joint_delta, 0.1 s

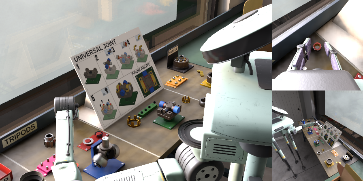R joints -27 74 74 102 -76 -61 -1, 763 -357 30, 26 -70 -67, -94 -35 -1, 43. Torso joints 619. Base. Camera 236 847 876, 17 -86 -49, -98 -20 0

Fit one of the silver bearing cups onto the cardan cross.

R501500499500501498493480 B500500500
